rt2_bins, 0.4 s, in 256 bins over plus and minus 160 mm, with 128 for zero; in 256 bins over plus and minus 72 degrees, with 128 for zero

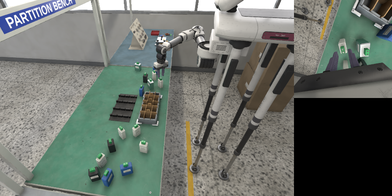R 562 -71 122, 0 0 -100, 69 72 0, 31. Base. Camera 320 1067 852, 24 -73 -64, -96 -29 -2

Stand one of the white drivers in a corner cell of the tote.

0 128 127 110 128 128 128 183 128 128 128
